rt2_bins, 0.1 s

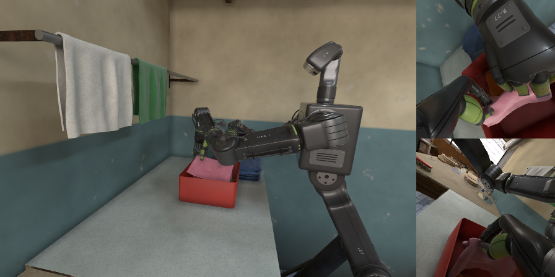R 402 -2 177, 0 34 -94, 11 93 34, 1, tips 15 37 125, 22 53 126, 5 52 128, -12 48 122, -28 49 109. L 526 -1 177, 1 34 -94, -14 93 34, 5, tips 16 -28 125, 21 -48 125, 7 -48 126, -13 -47 122, -28 -49 109. Base. Camera 191 926 487, 31 -93 -21, -94 -32 4

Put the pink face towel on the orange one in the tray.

0 128 125 124 128 128 128 254 128 128 128 128 128 128 128 128 128 128 128 128 128 128 128 128 125 123 128 128 128 255 128 128 128 128 128 128 128 128 128 128 128 128 128 128 128 128 128 128
